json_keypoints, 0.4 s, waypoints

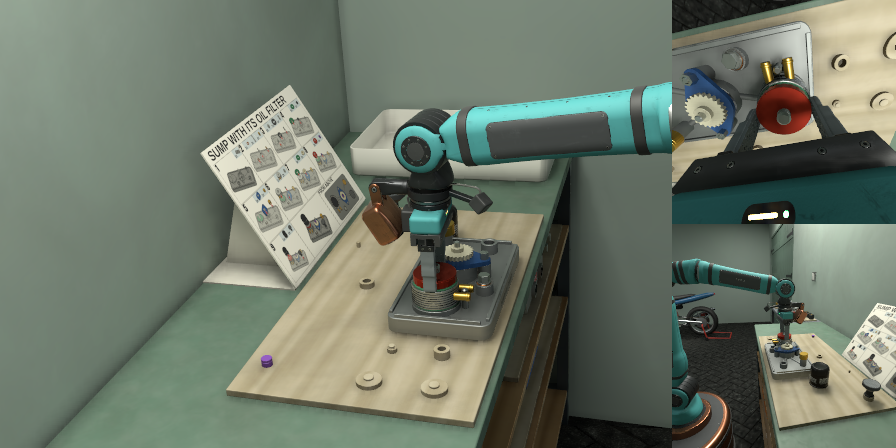R 597 -141 103, 0 0 -100, 5 100 0, 69. Camera 385 1150 788, 25 -88 -41, -97 -23 -10
{"arm": {"points": [596.9, -140.9, 223.0, 594.9, -185.6, 103.1, 599.2, -96.6, 102.9]}}

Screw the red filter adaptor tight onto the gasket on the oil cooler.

{"arm": {"points": [597.3, -141.0, 222.8, 562.8, -160.9, 102.9, 631.4, -121.4, 102.7]}}
